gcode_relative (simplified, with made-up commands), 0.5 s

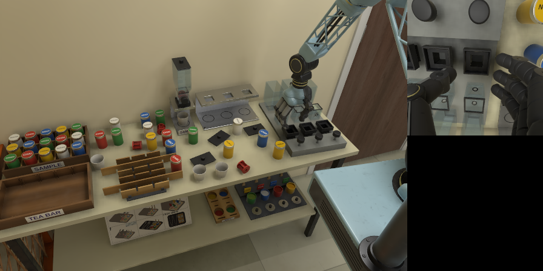R 703 0 106, -1 -5 -100, -3 100 -5, 62, tips 0 -44 176, 30 42 178, 0 42 178, -30 42 178. Base. Camera -281 600 962, 73 -15 -66, -19 -98 1

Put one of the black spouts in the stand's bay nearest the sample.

G91 G1 X-3.0 Y1.2 Z-30.5 A0.0 B0.0 C0.5 S63.0
